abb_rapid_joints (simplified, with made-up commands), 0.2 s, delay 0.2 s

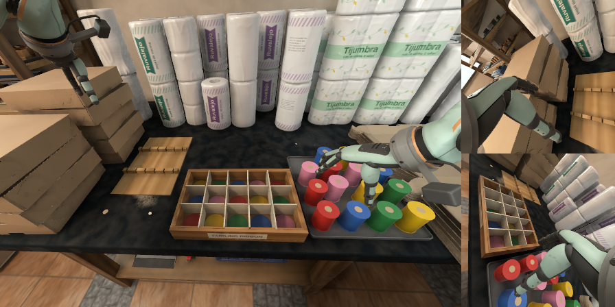R joints 85 75 -49 125 112 -79 46, 463 -129 163, 0 0 -100, 66 75 0, 81, tips 13 -10 103, 18 89 104, 3 90 105. L joints 151 93 -118 96 -140 121 -141, 503 452 303, 0 0 -100, -50 -87 0, 81, tips 12 10 103, 18 -89 104, 3 -90 105. Torso joints 175. Base. Head 14 29. Camera 195 23 449, 73 21 -65, 24 -97 -5
T_ROB_R: MoveAbsJ [85.3,75.0,-49.4,124.7,111.9,-78.7,46.5], v10, fine, tool0;
T_ROB_R: g_MoveTo 80.6;
T_ROB_R: Set_thumb [12.6,-10.4,103.3];
T_ROB_R: Set_index [17.8,89.0,104.3];
T_ROB_R: Set_middle [3.4,89.6,105.3];
T_ROB_L: MoveAbsJ [151.1,93.0,-117.7,95.8,-139.6,121.1,-140.7], v10, fine, tool0;
T_ROB_L: g_MoveTo 80.6;
T_ROB_L: Set_thumb [12.2,9.9,103.3];
T_ROB_L: Set_index [17.7,-88.7,104.3];
T_ROB_L: Set_middle [3.3,-89.9,105.4];
Set_torso [174.6];
Set_base [0.0,0.0,0.0];
Set_head [14.1,28.8];

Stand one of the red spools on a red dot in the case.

T_ROB_R: MoveAbsJ [79.5,74.1,-50.6,126.5,104.3,-74.8,45.9], v150, fine, tool0;
T_ROB_R: g_MoveTo 64.0;
T_ROB_R: Set_thumb [12.6,0.0,104.4];
T_ROB_R: Set_index [17.8,77.8,105.4];
T_ROB_R: Set_middle [3.4,76.3,105.3];
T_ROB_L: Set_thumb [12.3,10.3,103.7];
T_ROB_L: Set_index [17.6,-89.0,104.7];
T_ROB_L: Set_middle [3.4,-90.1,105.4];
Set_base [0.0,-0.1,0.0];
